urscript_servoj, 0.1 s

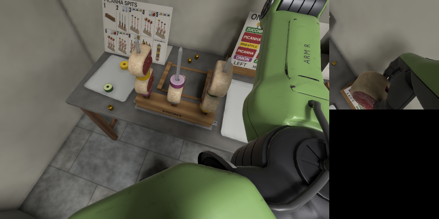R joints 91 44 52 -111 -25, 514 -599 497, -20 -14 -97, 91 -40 -13, 48, tips 15 15 124, 21 77 125, 4 77 125, -12 77 121. Torso joints 637. Base. Camera 111 -28 655, 46 -20 -87, -40 -92 0
servoj([1.5953, 0.7658, 0.9046, -1.9421, -0.4344])
rq_move(128)
set_thumb([0.015, 0.015, 0.124])
set_index([0.021, 0.077, 0.125])
set_middle([0.004, 0.077, 0.125])
set_ring([-0.012, 0.077, 0.121])
set_torso([0.637])
set_base([0.000, 0.000, 0.0000])

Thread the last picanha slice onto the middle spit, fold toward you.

servoj([1.5879, 0.7622, 0.9216, -1.9509, -0.4402])
rq_move(168)
set_thumb([0.015, 0.027, 0.123])
set_index([0.021, 0.070, 0.124])
set_middle([0.005, 0.072, 0.124])
set_ring([-0.012, 0.076, 0.122])
set_base([0.000, 0.000, 0.0815])
